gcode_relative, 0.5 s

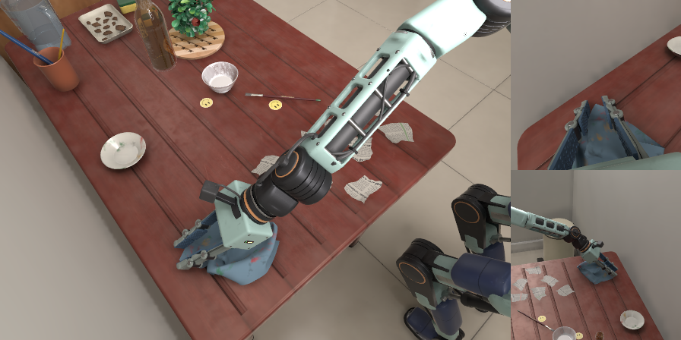R 471 639 30, 32 68 -66, 91 -43 1, 30. Camera 221 645 636, 43 -31 -85, -64 -77 -4

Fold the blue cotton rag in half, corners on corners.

G91 G1 X0.3 Y0.3 Z-6.7
